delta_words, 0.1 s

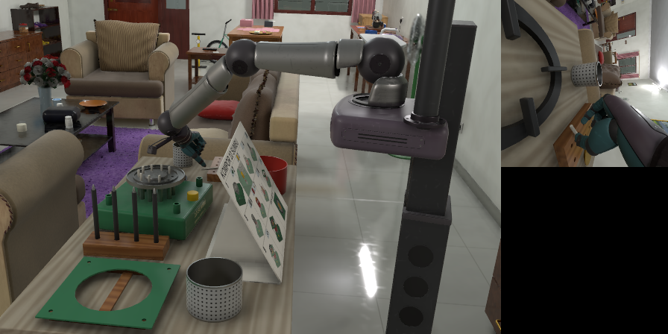R -148 608 1685, 60 78 15, -25 0 97, 10, tips 15 29 125, 15 64 125, 6 44 75, -10 41 66, -21 39 59. Base. Camera 666, 1 35 94, 100 -3 0

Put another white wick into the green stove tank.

R down 4 tipaway 0t500500500i500500501m500500500r500500500l500500500 B500500500
